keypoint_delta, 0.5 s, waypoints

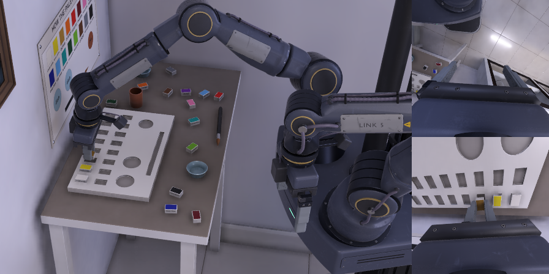R -270 1166 1385, -7 99 16, -16 14 -98, 18. L 197 939 970, 0 100 0, 20 0 -98, 110. Base. Camera 1209, 2 62 78, 100 -3 0

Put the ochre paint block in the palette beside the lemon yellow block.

R501506500498500495500498507 L500500500500500500500500500 B500500500
